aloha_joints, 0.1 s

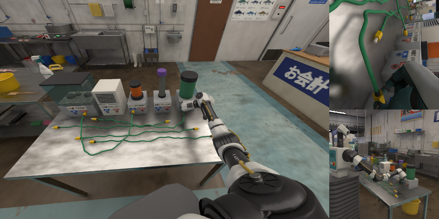R joints 32 36 66 71 -68 -107, 595 -437 51, 59 -14 -79, 25 97 1, 5, tips 17 32 124, 16 59 125, 6 45 62, -10 43 56, -22 42 51. Torso joints 354. Base. Head -24 42. Camera 81 -38 659, 66 -30 -69, -41 -91 1
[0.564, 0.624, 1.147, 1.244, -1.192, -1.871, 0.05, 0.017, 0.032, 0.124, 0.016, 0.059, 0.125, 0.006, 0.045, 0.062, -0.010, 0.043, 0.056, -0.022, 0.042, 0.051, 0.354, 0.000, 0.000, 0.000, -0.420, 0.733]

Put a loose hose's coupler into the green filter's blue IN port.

[0.577, 0.620, 1.130, 1.240, -1.188, -1.883, 0.00, 0.015, 0.058, 0.114, 0.021, 0.032, 0.112, 0.006, 0.045, 0.063, -0.010, 0.043, 0.055, -0.021, 0.042, 0.051, 0.354, 0.000, 0.000, 0.000, -0.418, 0.733]
